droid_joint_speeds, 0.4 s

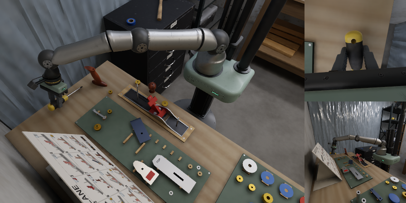R joints 35 72 -1 27 15 68 -51, 705 -415 875, 30 6 -95, 20 -98 0, 32. Torso joints 482. Base. Camera 846 237 1639, -46 -34 -82, -63 78 3

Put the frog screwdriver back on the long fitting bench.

[0.00, 0.14, 0.02, -0.05, 0.02, -0.12, -0.01, 0.75, 0.000, 0.000, 0.000, 0.000]
